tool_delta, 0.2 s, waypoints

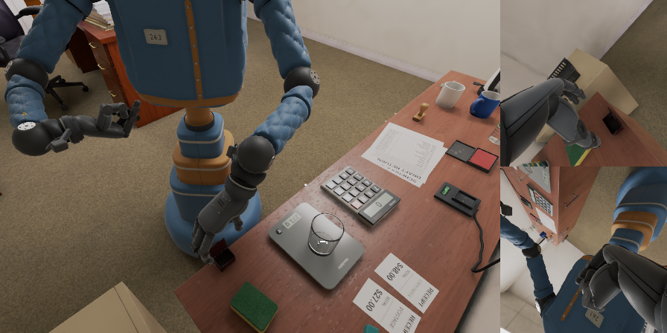R -285 355 568, 66 -51 56, 39 86 32, 0, tips 23 44 81, 23 47 124, 6 44 75, -13 40 67. L -66 538 305, 9 99 -8, 81 -2 58, 78, tips 17 1 124, 28 -93 125, 6 -94 124, -17 -94 121. Camera 678, 0 71 70, 100 0 0

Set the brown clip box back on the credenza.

R500500500t500500500i500499500m500500500r500500500 L499500493500500500501t500500500i500500500m500500500r500500500
